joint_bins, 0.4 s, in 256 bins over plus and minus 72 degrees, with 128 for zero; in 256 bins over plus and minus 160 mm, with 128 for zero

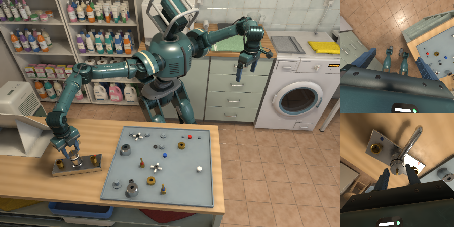R joints 58 113 -72 68 105 -84 125, 171 -742 982, 0 0 -100, -21 98 0, 45. L joints 122 18 -96 69 -63 105 -127, 494 86 1191, 0 0 -100, 0 -100 0, 110. Torso joints 382. Base. Camera 995 -834 1837, -56 48 -68, 66 75 -2

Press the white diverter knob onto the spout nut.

128 127 148 135 121 112 116 104 128 128 128 127 128 128 128 255 127 128 128 128
